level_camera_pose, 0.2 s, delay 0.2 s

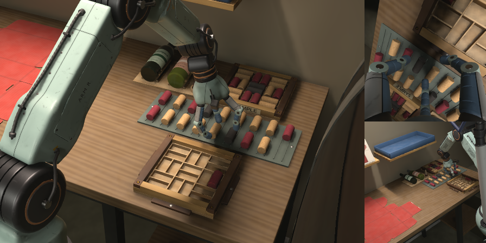R 128 851 1046, 31 94 -14, -86 34 37, 68, tips 0 -42 146, 36 22 146, -36 21 146. Base. Camera 915, 2 62 78, 100 -3 0
R532713512531594486414534537068t500500500i500500500m500500500 B500500500

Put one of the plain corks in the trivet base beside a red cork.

R532713519531594486414534537068
